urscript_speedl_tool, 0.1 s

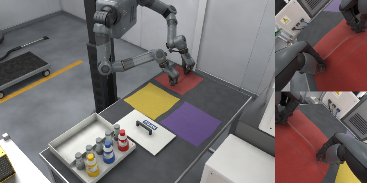R 226 1022 1356, 0 100 1, 85 0 -53, 0, tips 17 44 124, 24 53 125, 6 48 125, -13 40 66. L 335 1022 1478, -1 100 -1, -61 0 79, 0, tips 15 -41 124, 24 -48 124, 6 -45 124, -13 -42 57. Base. Camera 1039, 0 63 78, 100 0 0

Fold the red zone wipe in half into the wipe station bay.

speedl(in_tool([0.002, -0.004, -0.048, 0.00, 0.00, 0.00]), a=5) # right
rq_move(255) # right
set_thumb([-0.004, -0.067, 0.018]) # right
set_index([0.000, 0.031, 0.010]) # right
set_middle([0.000, 0.039, 0.012]) # right
set_ring([0.000, 0.000, 0.000]) # right
speedl(in_tool([-0.004, -0.001, -0.045, 0.00, 0.00, 0.00]), a=5) # left
rq_move(255) # left
set_thumb([-0.015, 0.135, 0.065]) # left
set_index([0.005, -0.082, 0.036]) # left
set_middle([0.000, -0.076, 0.035]) # left
set_ring([0.000, 0.011, 0.038]) # left
set_base([0.000, 0.000, 0.00])
